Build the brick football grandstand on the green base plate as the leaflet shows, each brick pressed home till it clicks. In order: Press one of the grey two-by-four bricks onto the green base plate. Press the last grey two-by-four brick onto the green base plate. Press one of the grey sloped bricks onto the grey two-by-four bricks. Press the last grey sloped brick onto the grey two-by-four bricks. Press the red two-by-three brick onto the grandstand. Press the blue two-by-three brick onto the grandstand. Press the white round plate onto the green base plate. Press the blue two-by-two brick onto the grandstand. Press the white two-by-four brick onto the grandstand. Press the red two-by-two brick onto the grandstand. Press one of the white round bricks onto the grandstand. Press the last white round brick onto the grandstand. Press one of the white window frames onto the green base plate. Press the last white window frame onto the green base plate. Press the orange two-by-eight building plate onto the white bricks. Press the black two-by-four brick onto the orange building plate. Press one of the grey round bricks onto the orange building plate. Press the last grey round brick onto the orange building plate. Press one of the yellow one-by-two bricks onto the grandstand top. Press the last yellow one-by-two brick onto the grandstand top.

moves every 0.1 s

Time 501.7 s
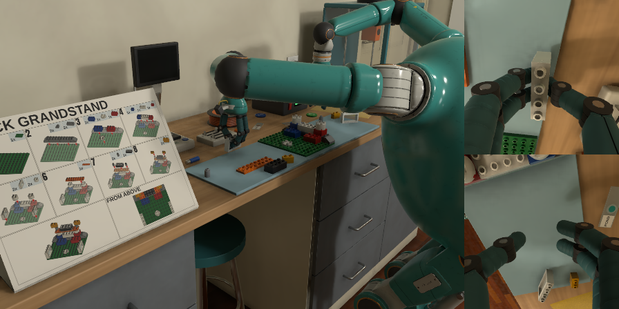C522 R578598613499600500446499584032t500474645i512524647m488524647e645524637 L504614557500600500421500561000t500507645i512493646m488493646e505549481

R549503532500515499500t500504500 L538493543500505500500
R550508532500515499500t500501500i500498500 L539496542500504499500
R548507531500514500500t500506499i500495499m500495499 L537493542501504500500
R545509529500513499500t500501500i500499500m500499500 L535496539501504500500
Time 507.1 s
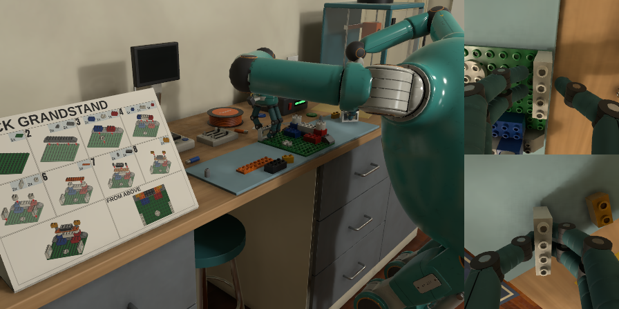C522 R610616635500600500477500597000t500492645i512507646m488506647e680533642 L529616585506600494428509569028t500523646i512478647m488478647e512554516

R489473482500496500500 L498466493500509500500
R481469470500494500500e482484498 L497460488500518500500
R475472461500492500500e471482498 L495466482500526501500
R472477456500491500500e463484497 L494476478500531501500
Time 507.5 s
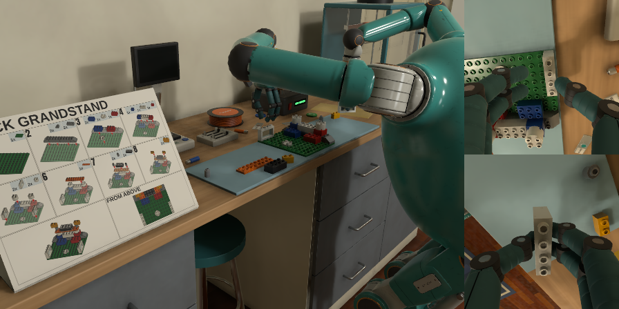C522 R603604623499600501469499595000t500493645i512507646m488506647e673527641 L528601581504600493447508584028t500523646i512478647m488478647e511546511

R470482453499490500500e457486495 L493485477500534500500
R469485452499490500500 L493490477500535500500
R469488451500490500500 L493493476501535500500
R469492451500490500500 L493496476501535500500
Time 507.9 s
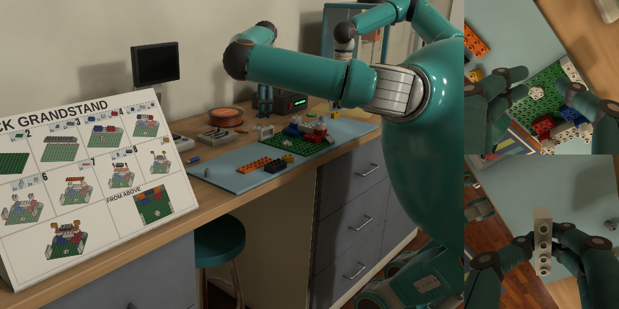C522 R590597602500600501455499589000t500493645i512507646m488506647e654521638 L525596570501600493495507600028t500523646i512478647m488478647e508544502

R468495450499490500500e449490482 L493498476501535500500
R468497450499490500500e448491477 L494500476500535500500
R468500450500490500500e449496475 L493501476500535500500
R468504450500489500500e450500472 L493502476500536500500
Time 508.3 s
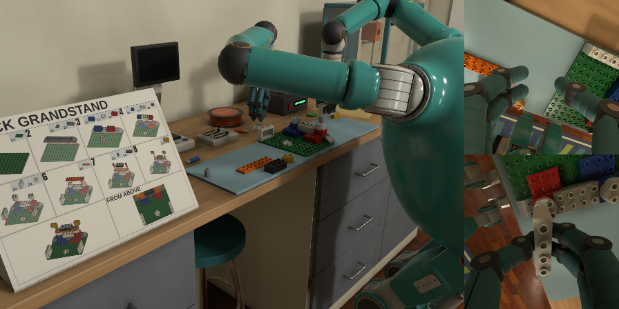C522 R576596581500600500442500582000t500493645i512507646m488506647e631518628 L522595560498600495546505589028t500523646i512478647m488478647e506544491

R469510451499489501500e453504470 L493503476501536499500
R470515453499490501500 L494504476500535499500
R474524460500492500500 L494505476500535499500
R480530468500494500500 L493506476500535499500
